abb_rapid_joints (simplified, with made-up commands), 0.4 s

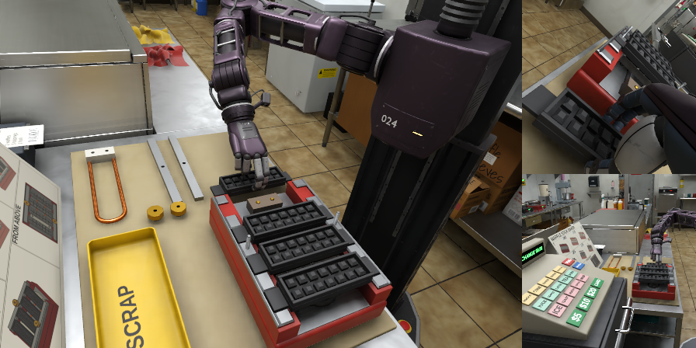R joints 105 78 -119 129 105 -36 -32, 369 -168 48, 5 12 -99, 35 93 13, 38, tips 12 15 104, 20 65 105, 5 65 105, -8 35 47, -18 35 43. Torso joints 576. Base. Camera 797 207 484, -62 -51 -60, -70 71 11
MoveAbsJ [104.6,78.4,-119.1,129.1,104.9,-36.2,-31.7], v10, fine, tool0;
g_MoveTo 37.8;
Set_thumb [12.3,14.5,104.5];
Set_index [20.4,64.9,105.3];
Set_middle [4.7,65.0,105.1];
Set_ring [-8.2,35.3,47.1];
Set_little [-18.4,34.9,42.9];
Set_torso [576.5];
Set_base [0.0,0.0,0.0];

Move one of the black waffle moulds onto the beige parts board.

MoveAbsJ [101.0,77.6,-120.3,128.1,102.7,-32.7,-33.1], v60, fine, tool0;
g_MoveTo 34.6;
Set_thumb [12.3,12.9,104.5];
Set_index [20.4,65.4,105.4];
Set_middle [4.8,65.6,105.1];
Set_ring [-8.3,35.0,47.5];
Set_little [-18.1,34.9,42.7];
Set_base [0.1,0.0,0.0];
